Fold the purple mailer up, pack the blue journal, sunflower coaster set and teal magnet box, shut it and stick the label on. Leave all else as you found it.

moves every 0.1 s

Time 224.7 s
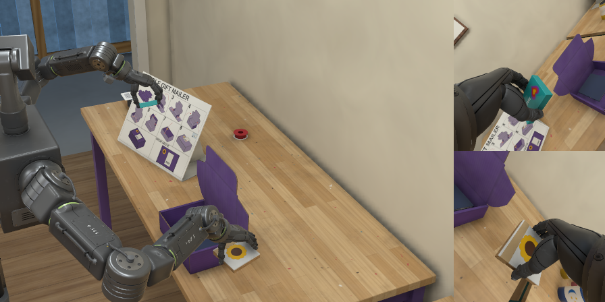C529 R503781610507600505578491562081t512493604i518592602m503592604r490592601l477584588e445732529 L436727729517598502402517489049t513491604i517429605m504430606r489434603l477433591e341714755

hold
Lt500470494r501504500
hold
hold
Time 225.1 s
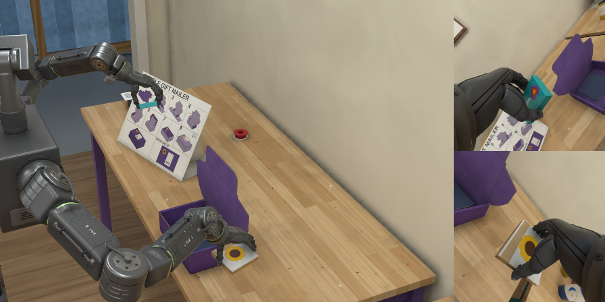C529 R503782610507600505578492562081t512493604i518592602m503592604r490592601l477584588e443732528 L437728730517599502402517489049t512491605i517429605m504430606r490434603l477433591e340714754

hold
Rt496519501i500481504m501490501
hold
hold
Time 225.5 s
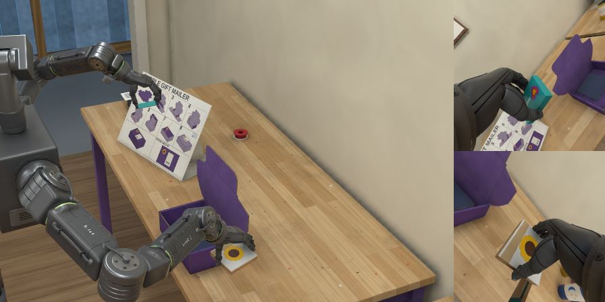C529 R502782609507600505578491562081t512493604i518592602m503592604r490592601l477584588e443732528 L436728730517599502402517489049t512491605i517429605m504430606r490434603l477433591e340714754

hold
hold
hold
Rt499519501m499491501r500493502 L498500499
